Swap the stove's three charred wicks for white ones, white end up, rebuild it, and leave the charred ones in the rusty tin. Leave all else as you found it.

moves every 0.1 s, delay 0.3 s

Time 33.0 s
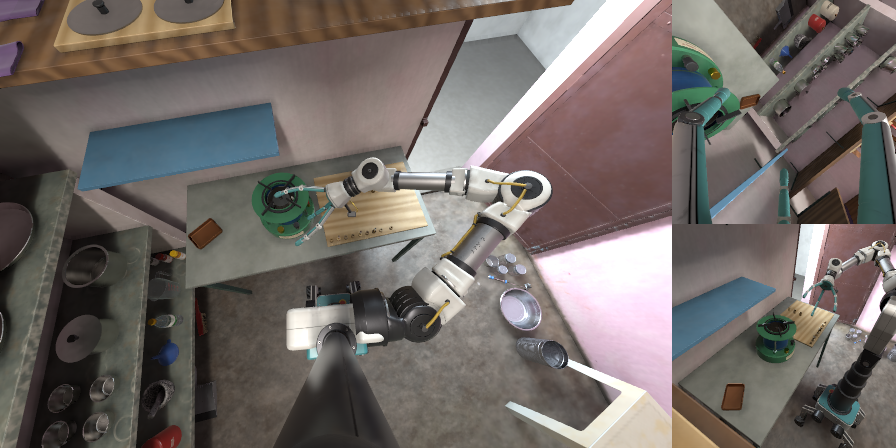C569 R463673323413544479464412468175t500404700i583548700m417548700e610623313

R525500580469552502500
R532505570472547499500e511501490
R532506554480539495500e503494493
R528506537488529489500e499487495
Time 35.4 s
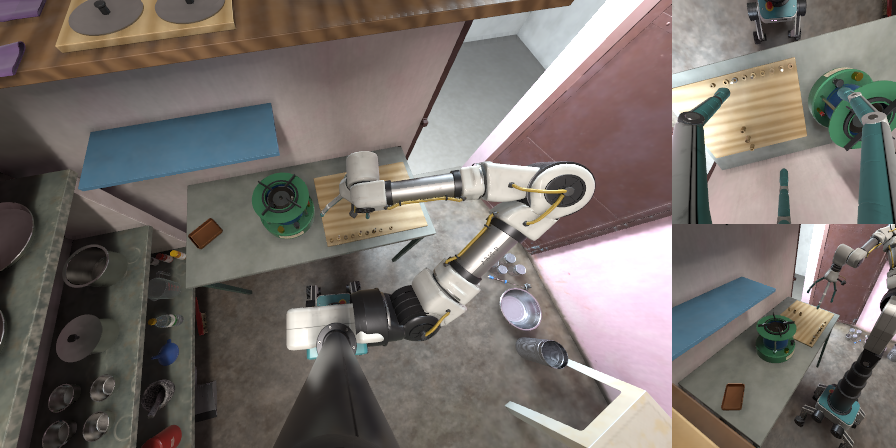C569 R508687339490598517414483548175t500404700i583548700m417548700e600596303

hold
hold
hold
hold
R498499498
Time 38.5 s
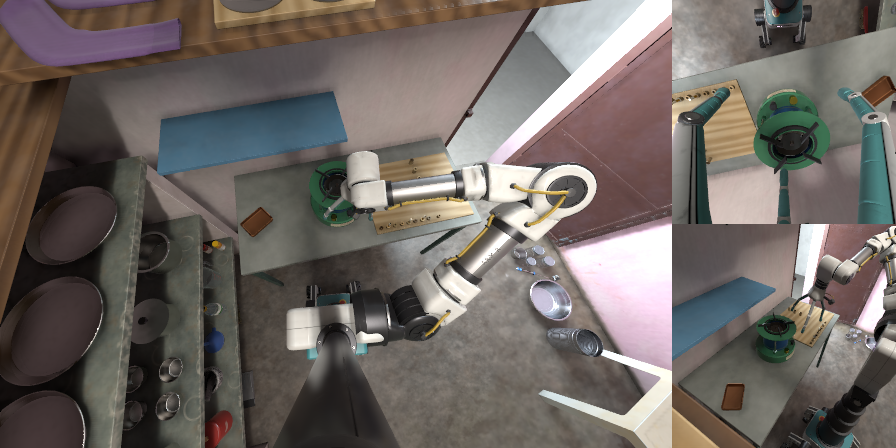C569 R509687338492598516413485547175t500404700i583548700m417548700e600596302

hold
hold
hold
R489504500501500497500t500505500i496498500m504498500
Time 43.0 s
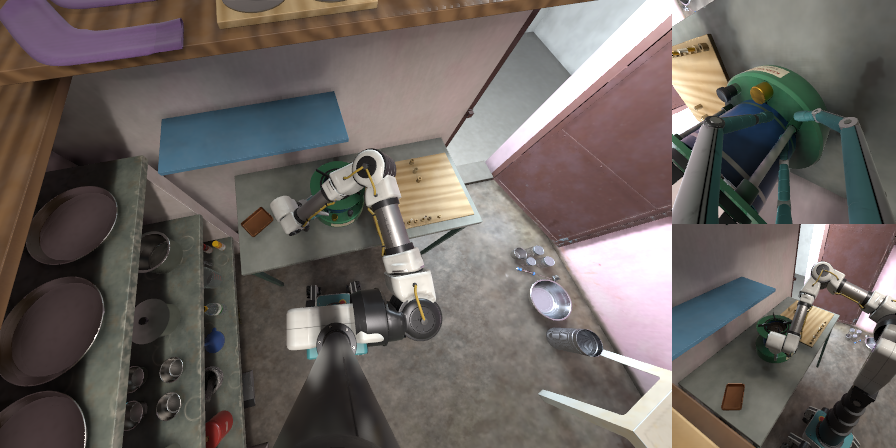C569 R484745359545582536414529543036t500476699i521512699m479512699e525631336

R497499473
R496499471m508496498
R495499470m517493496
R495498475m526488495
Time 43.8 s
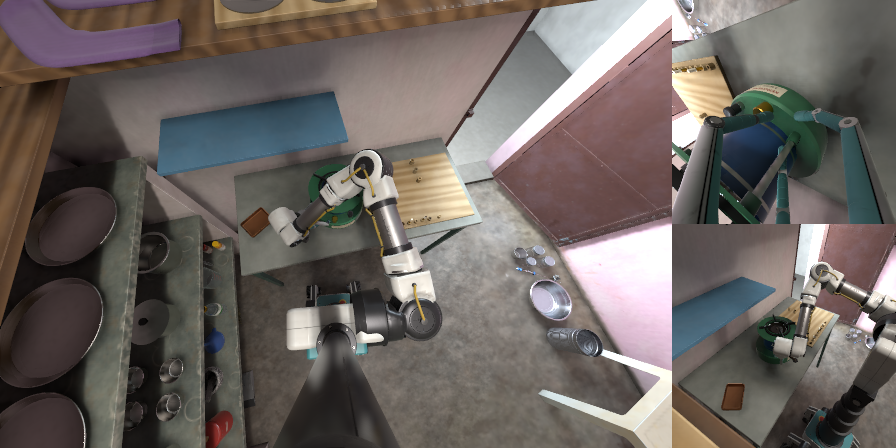C570 R484746346546582534415529544052t500476699i521512699m457522703e522630334

R490499509t500494500i505503500m533488489
R487499508t500493500i506503500
R485499506i505503500m522497492
R485498501500499501500m518502494
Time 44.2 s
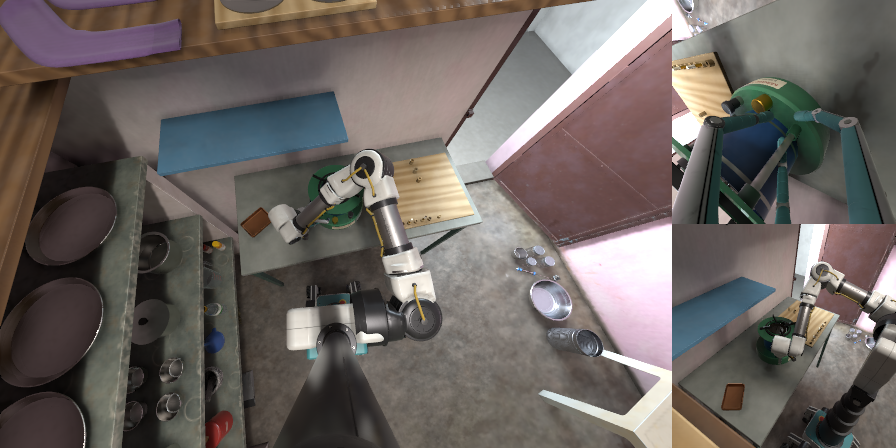C569 R483745350546582535415529544038t500474699i522513699m476509699e522630335

R484497495499499502500m514505496
R481494489498498504500m512508496
R477491485496498506500m510510497
R473486482495498508500m511511497
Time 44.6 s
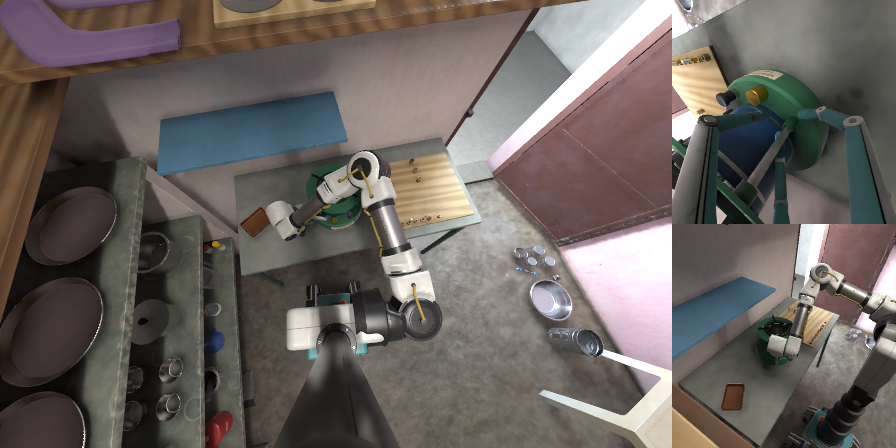C569 R480745353545582534415529544042t500469699i527516699m481503697e520631335

R474485481494499508500m515509497
R486489489496500505500m491504503
Rm485502504
R499498499499500501500m486500504
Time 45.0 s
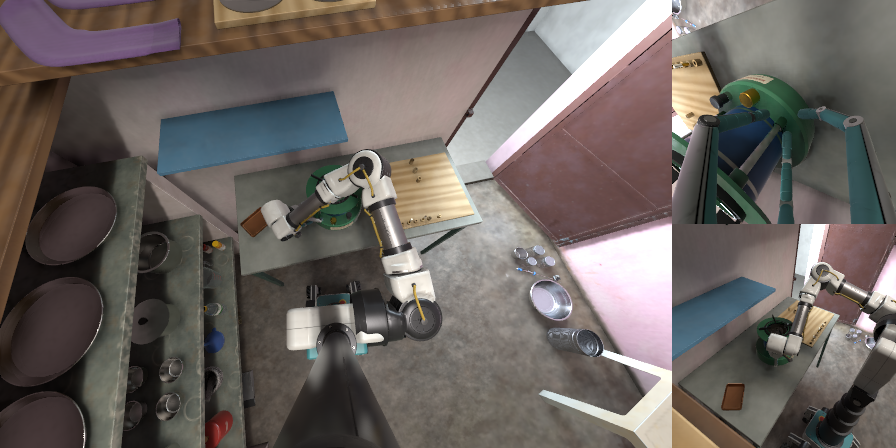C569 R473743348539587531412525541040t500469699i527516699m489513694e521630335

hold
Rm497500501
hold
hold
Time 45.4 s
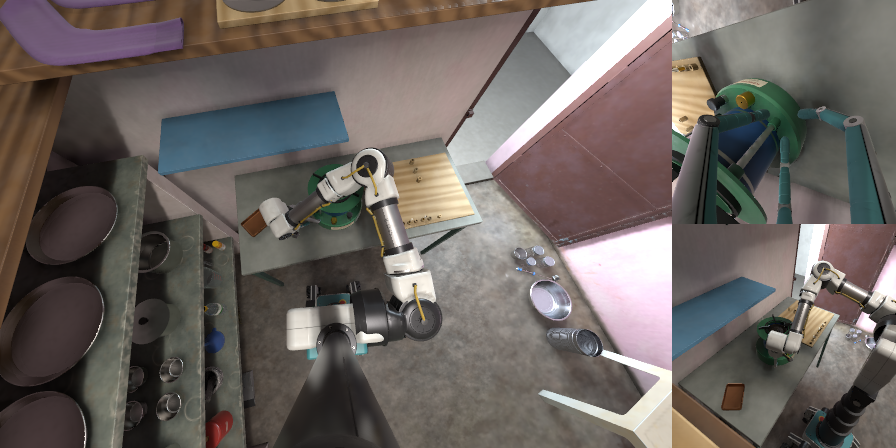C569 R472741347536589528412523541049t500469699i527516699m474516699e524629336

R495490494498497502500
R491479489496495504500
R487463485493491506500e518479498
R487453484490488508500t500497500i503502500m497501500e527475498
R493445491489486509500t500491500i508504500m492504500
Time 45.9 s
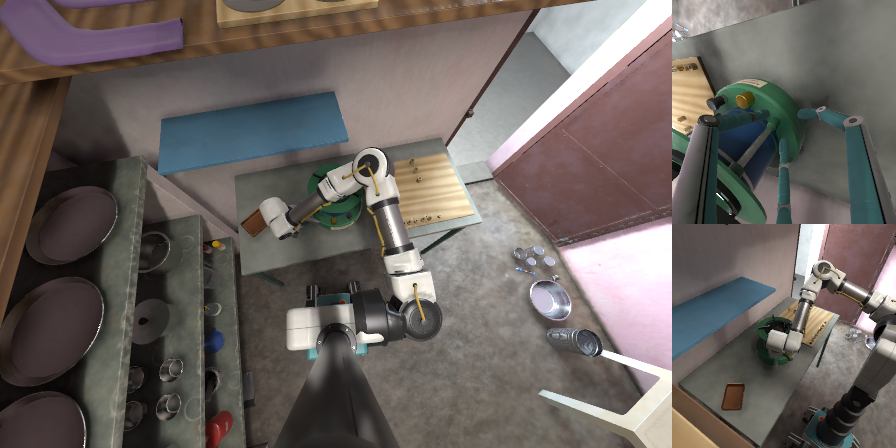C569 R470739345533590527410522537050t500469699i527516699m473516699e526628336

R501441500488484509500t500486500i512507500m488507500
R511440511488484508500t500484500i515508500m485509500
R519442519488483508500t500489500
R528450528489483507500
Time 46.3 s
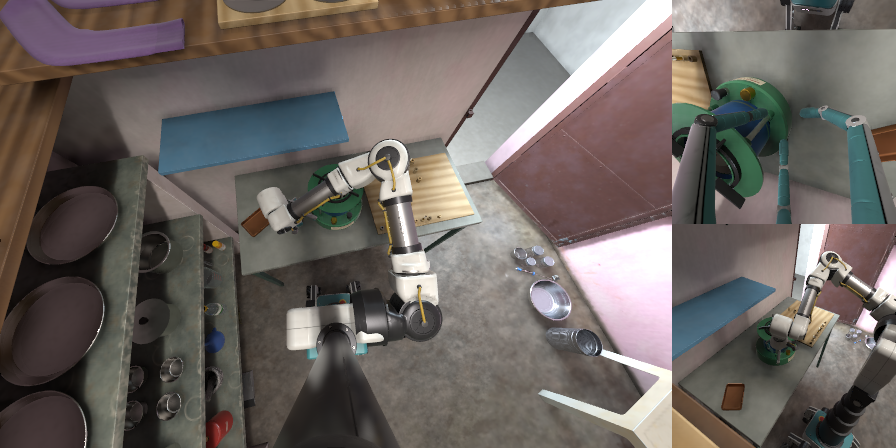C569 R467724341522595521404517523061t500463699i532518699m468518699e534621336

R535460536490483506500e558503496
R540473542492484505500e552507495
R542483545494485504500
R544492546495486503500
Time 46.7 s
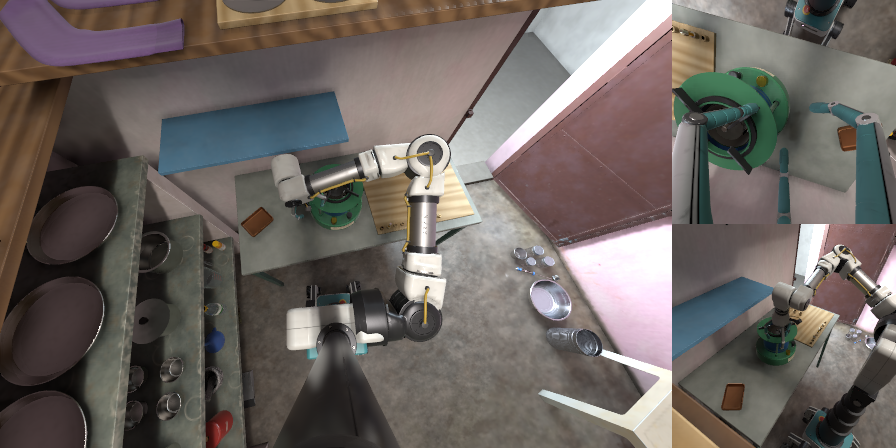C569 R475704350508599509400508498089t500449699i544525699m456526699e559617335

R543497545496487502500
R538503540497489502500
R530507532498491501500
R519513520e511511500
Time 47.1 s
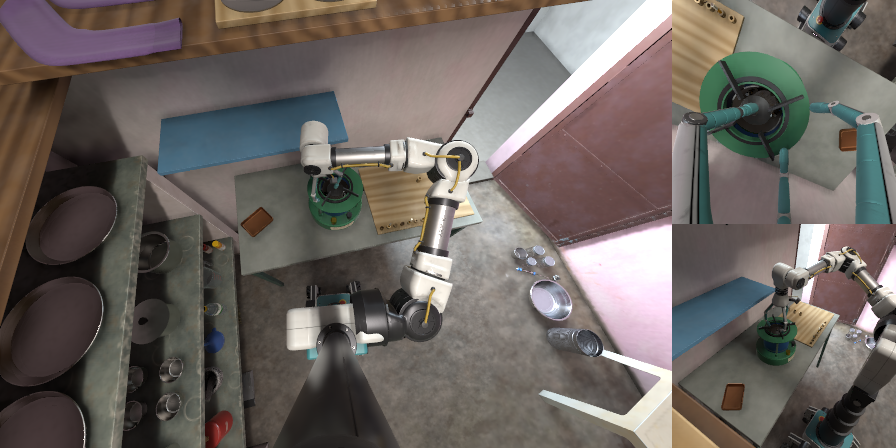C569 R489699366502600502402502480089t500449699i545525699m455526699e574622333

R509517509500497500500
R502514502
hold
hold
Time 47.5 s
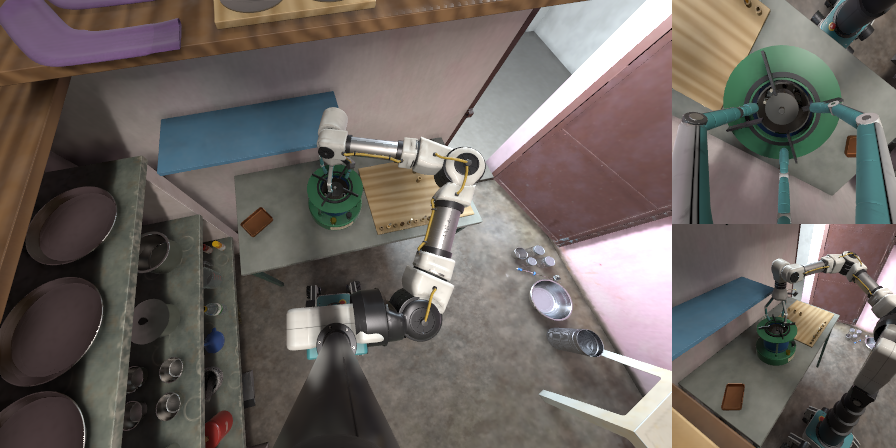C569 R497703375500600500404500472089t500449699i545525699m455526699e579626333

hold
hold
hold
hold
hold
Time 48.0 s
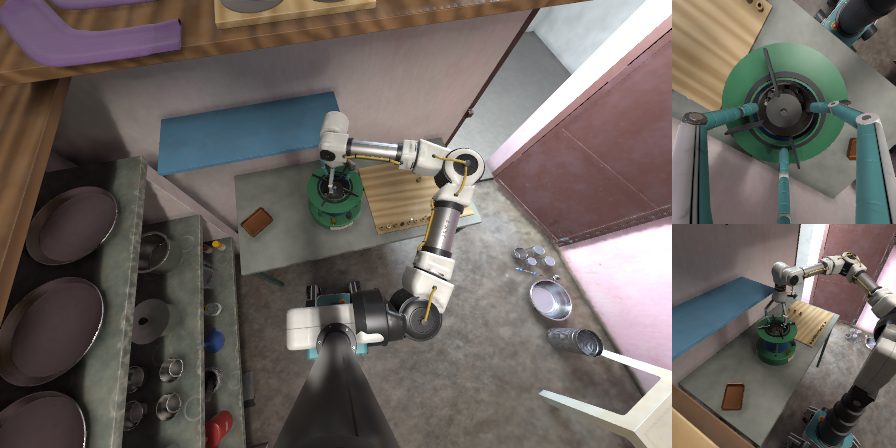C569 R497706375500600500404500471089t500449699i545525699m455526699e579627333

hold
R498498498
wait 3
R499508499
R498518499
R498527499
R498528500
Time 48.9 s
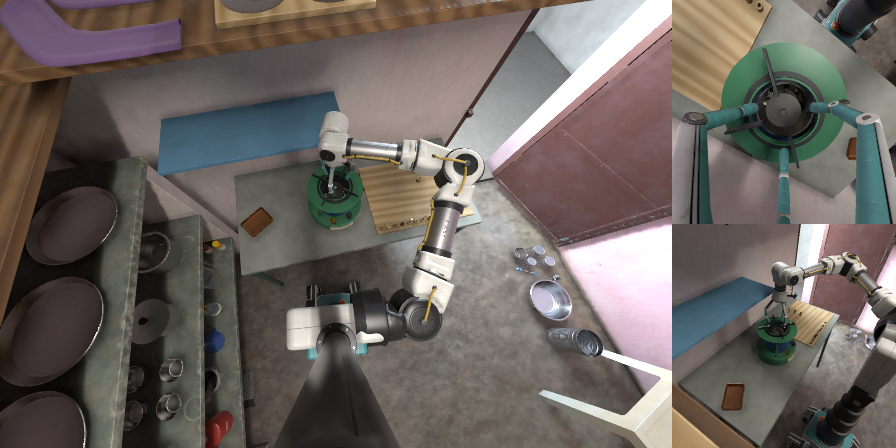C569 R497705375500600500404500471089t500449699i545525699m455526699e579628333

R498524499
R498518499t500497500i502502500m498501500e499507502
R498512498t500492500i507504500m493504500
R499506499t500487500i511507500m489507500
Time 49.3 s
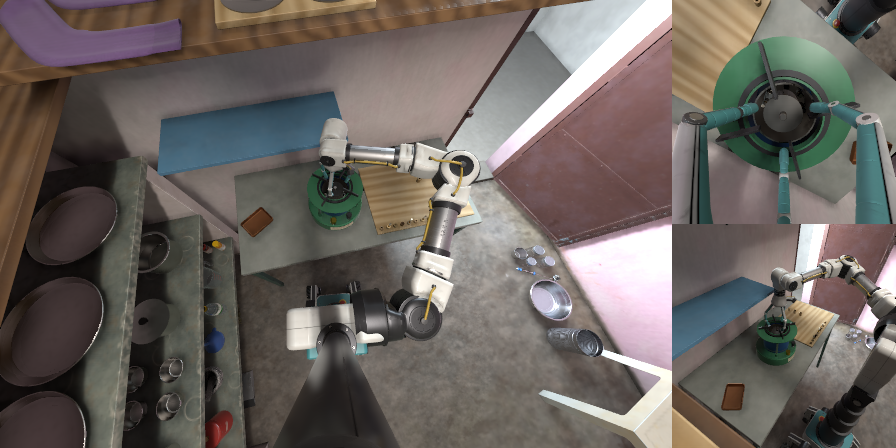C569 R497715375500600500404500471089t500449699i545525699m455526699e579633335

Rt500484500i514508500m485509500
Rt500485500i516509500m483509500
Rt500483500i519511499m481511499
Rt500481499i521514498m478514498
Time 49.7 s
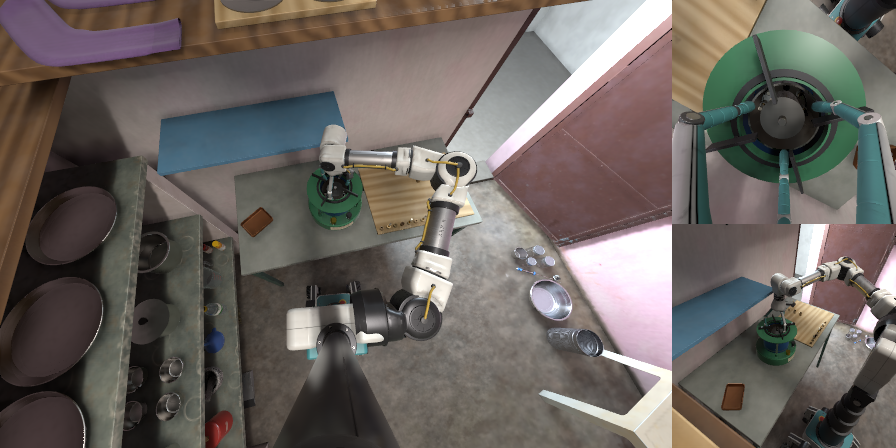C569 R497718375500600500404500471098t500443699i548527700m452528700e578633335

Rt500479498i524516497m476515497
R500500499t500477497i526517496m473517496
R500492499t500475497i529519496m471519496
R500483498t500473496i531521495m468520495
R499476499t500471495i533522494m466522493
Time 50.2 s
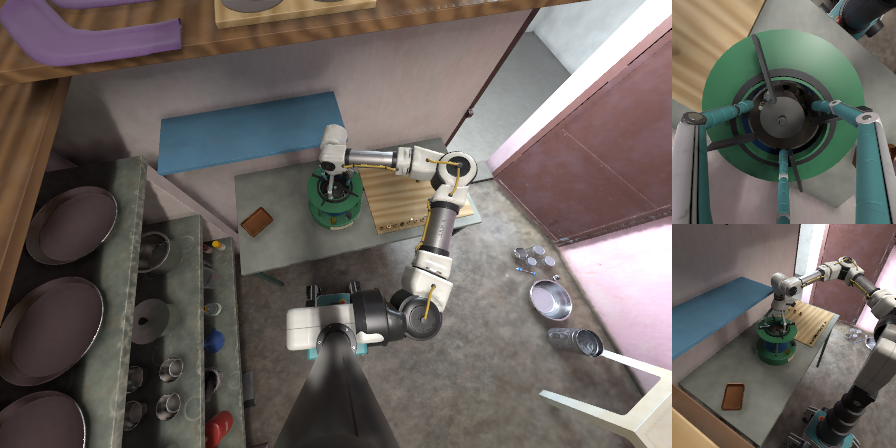C569 R496718376499600500404499471100t500441701i548526701m452527701e579633335

R498472498t500468495i536524493m464523492
R498479498i538525492m462525491
Ri541527490m459527490
Ri543528489m457528489
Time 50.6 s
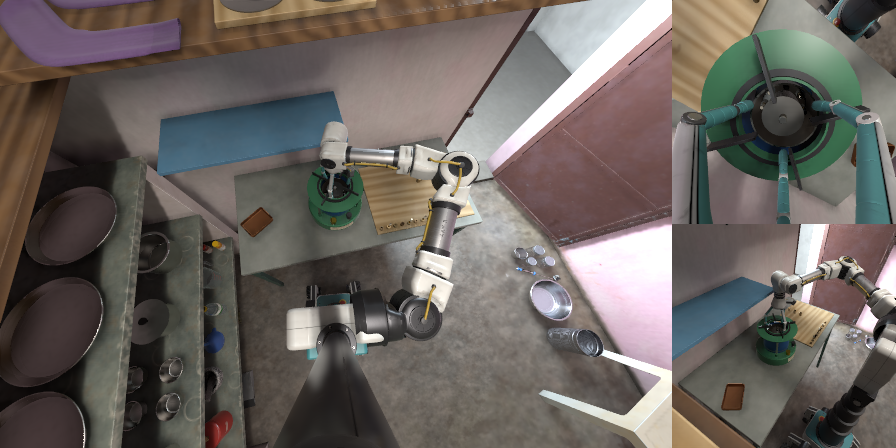C569 R497713375500600500404500471101t500441701i549527701m451527701e579631334

Ri544529489m455529488
Ri546530488m453530487
Rt500467494i547531486m453531486
hold
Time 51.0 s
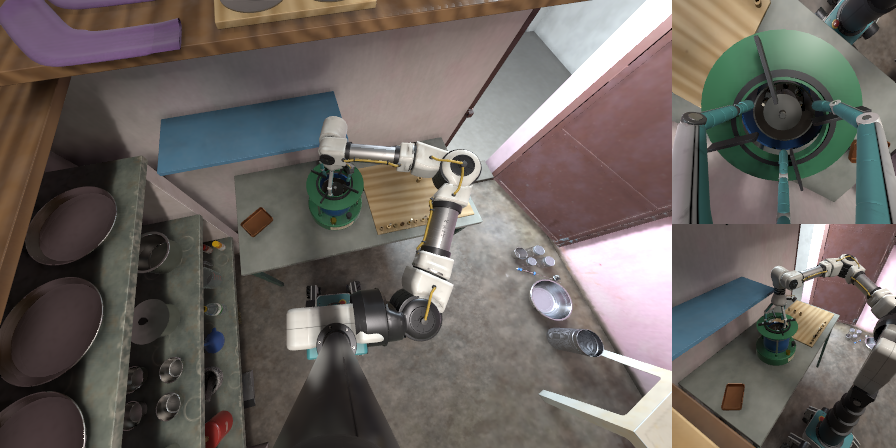C569 R497710375500600500404500471101t500441701i549528701m451527701e579630334

hold
hold
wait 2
Ri548529487
hold
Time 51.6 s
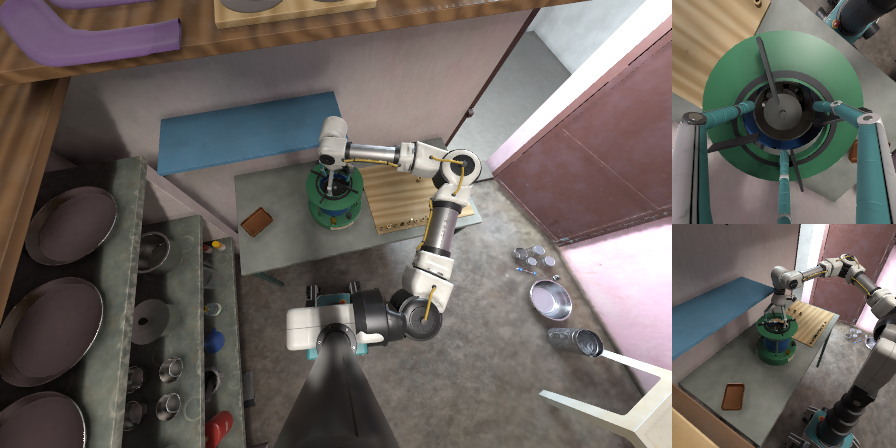C569 R497710375500600500404500471101t500443701i549529701m451529701e579630334

Rm452529486
hold
Rm452528486
hold
Ri548528486
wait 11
R499486499m451527487
R500475498i549528487
R506469497
R515472495e514488491
R533480494i549527486m451527486e528492486
R548488495e540497481
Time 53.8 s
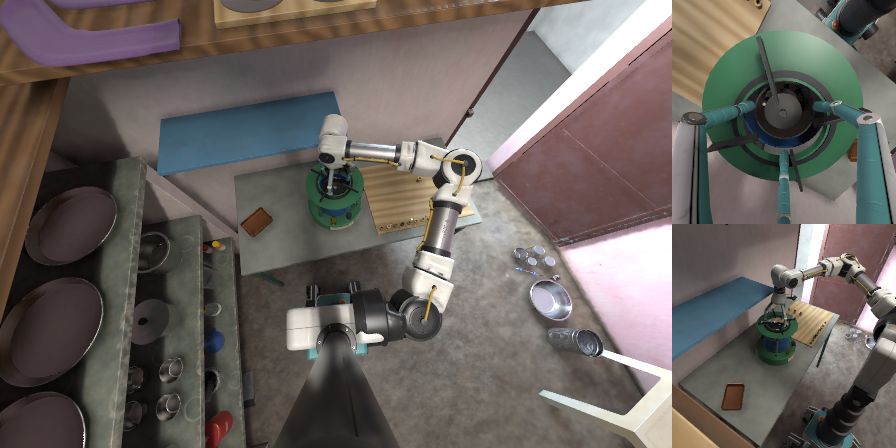C569 R497705375500600500404500471101t500443701i549529701m451529701e579627333

R560495498e547505478
R565500502e547508476
R566504508
R565507513
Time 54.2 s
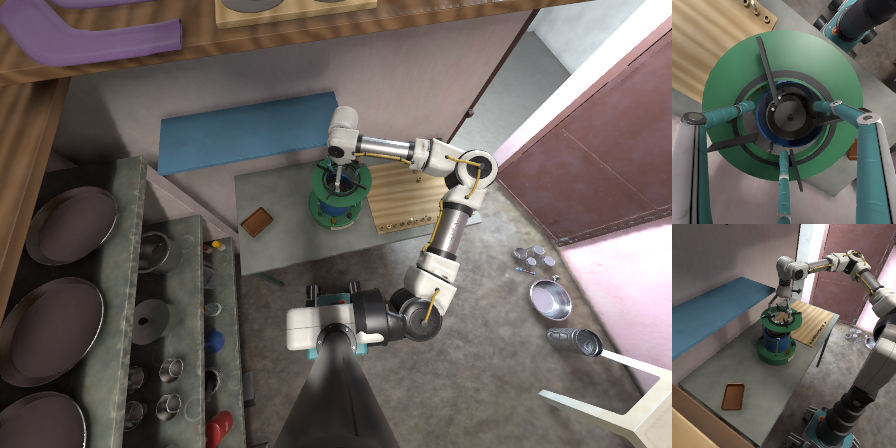C569 R509700374500600501404500471101t500442701i549528701m451528701e592626327

R562511518
R560514522e525516485
R557518526e518514489
R554521528
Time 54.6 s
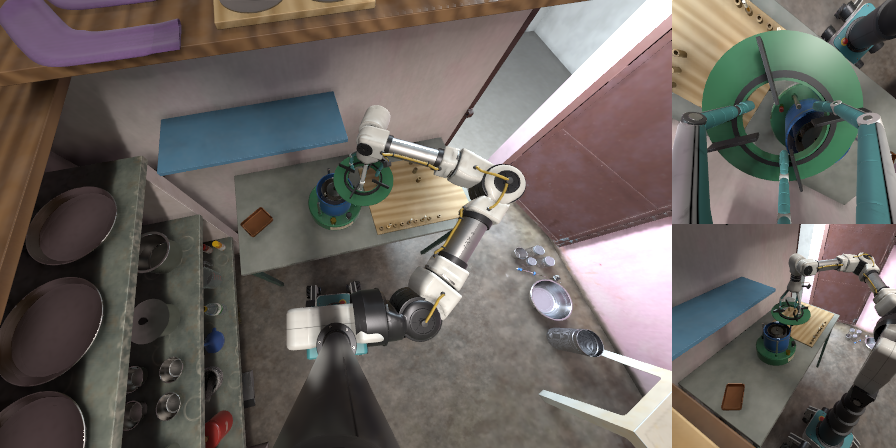C569 R532702378499600501404500471101t500442701i549528701m451528701e606631319

R550527530
R546533532
R539540531
R531547527e495522509
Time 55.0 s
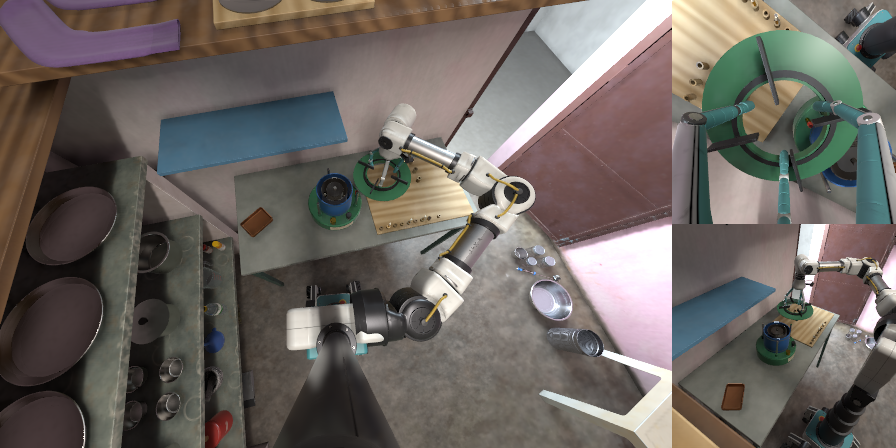C569 R552710388499600500404500471101t500442701i549528701m451528701e611636316

R519554519e493522509
R509560510e493523509
R502563503
R499562499
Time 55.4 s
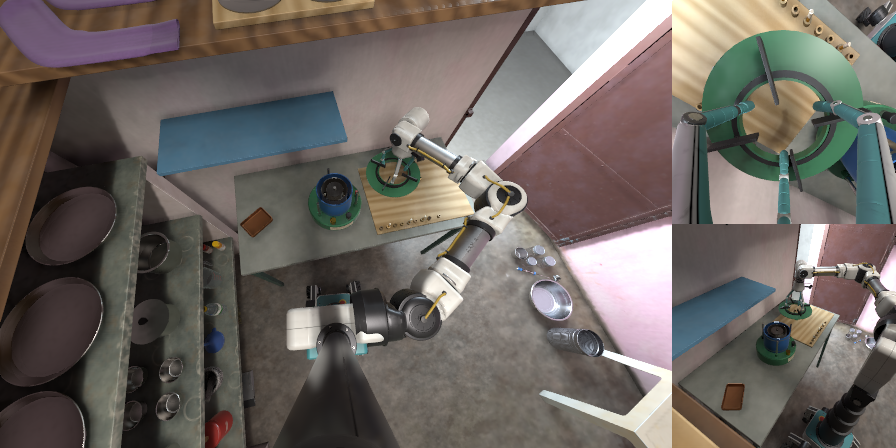C569 R566726399499600500404499471101t500442701i549528701m451528701e610644318

R499553499
R498543498i549527487
R498530499
R498521498
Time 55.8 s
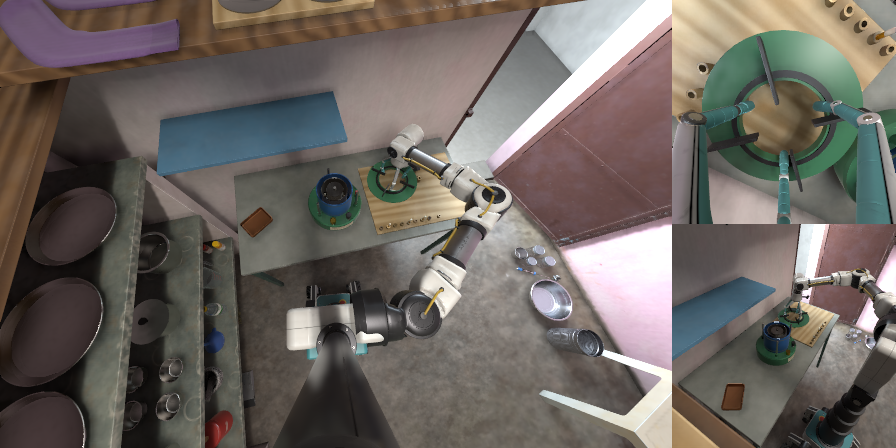C569 R568749400500600500404500471101t500442701i549528701m451528701e608653320

R499510498
hold
R499500498
hold
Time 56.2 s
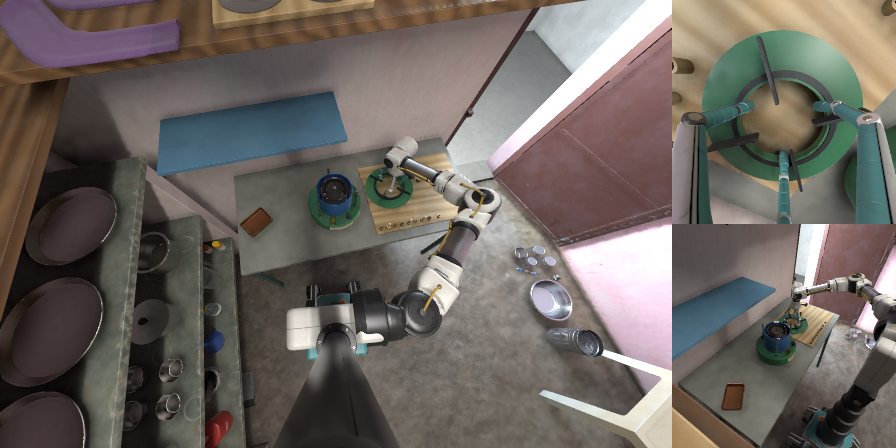C569 R567760400500600500404500471101t500442701i549528701m451528701e606657321

Ri550526487
hold
hold
hold
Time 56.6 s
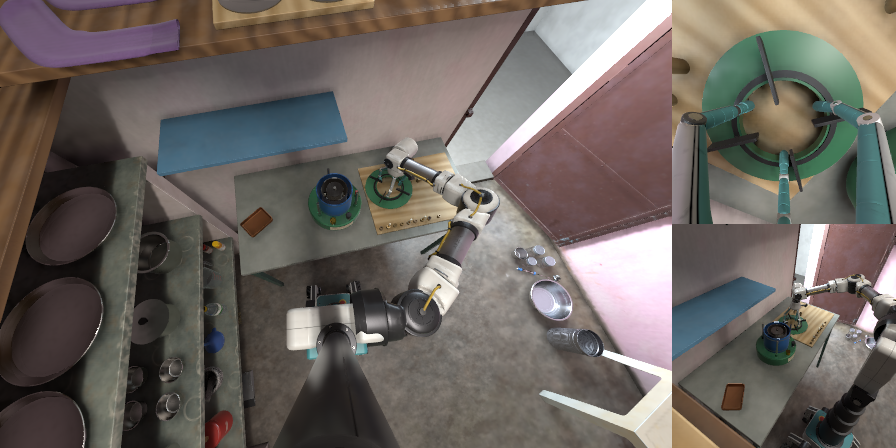C569 R567761401499600500404499471101t500442701i549528701m451528701e606658322

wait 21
Rm451526487
hold
hold
hold
hold
hold
hold
Ri549527487
hold
hold
hold
hold
hold
hold
hold
hold
hold
hold
hold
hold
Rt500494499i511506498m488506498
R500498499t500500499i501500499m498500499
Rt500502499i498499499m501499499
R499495499t500503499i497498499m503498499e498496502
R499486499t500505500i496498500
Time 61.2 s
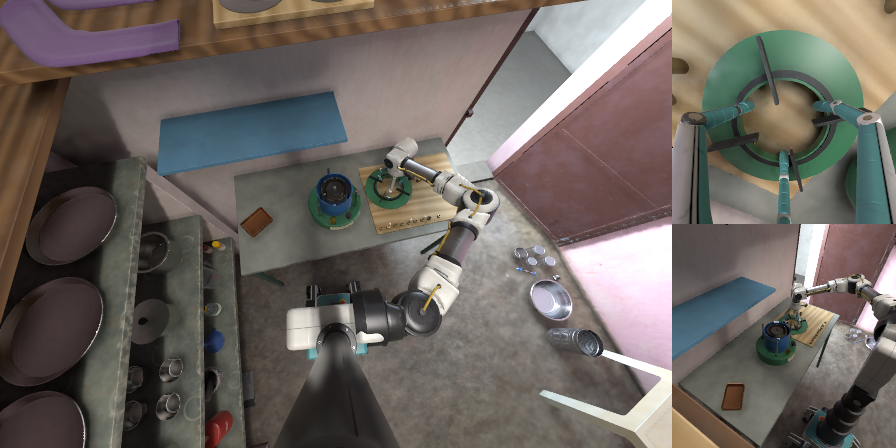C569 R568761401499600500404499471100t500443700i549528700m451528700e606658322

R498475499t500502500i498499500m502499500
R497463498500499500500t500518498i478487497m522488497
R492455496500497500500t500501500i499499500m502499500
R481451493500495500500
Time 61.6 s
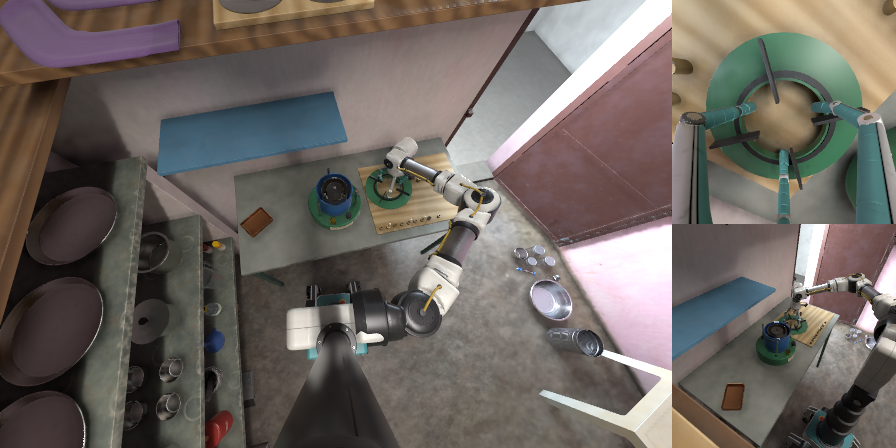C569 R568757401500600500404500471093t500447700i545526699m454527699e607656321

R469451488499493499500t500498501i506504501m494503501e497477501
R459453485499491499500t500498500i504502500m496502500
R454457483499490499500t500493500i507504500m493504500
R450461482500490500500t500485500i512507500m488507500
